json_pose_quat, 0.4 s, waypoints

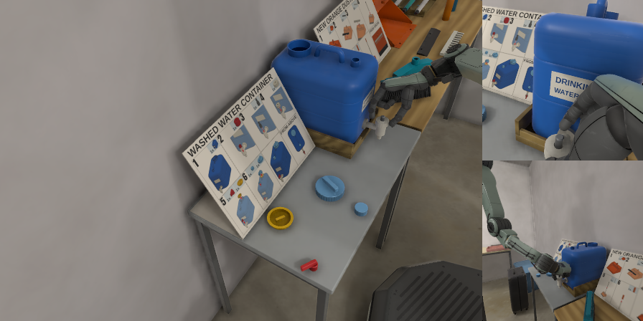R 494 -93 108, -4 53 -85, 92 35 17, 27, tips 20 24 149, 20 88 151, 8 52 89, -13 49 80. Camera -21 787 935, 59 -38 -71, -62 -77 -10
{"arm": {"position": [0.494, -0.093, 0.108], "rotation": [0.167, -0.527, -0.804, -0.218], "gripper": 0.027, "thumb": [0.020, 0.024, 0.149], "index": [0.020, 0.088, 0.151], "middle": [0.008, 0.052, 0.089], "ring": [-0.013, 0.049, 0.080]}}

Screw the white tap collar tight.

{"arm": {"position": [0.493, -0.093, 0.098], "rotation": [0.165, -0.527, -0.805, -0.216], "gripper": 0.020, "thumb": [0.020, 0.025, 0.149], "index": [0.021, 0.075, 0.151], "ring": [-0.013, 0.049, 0.079]}}
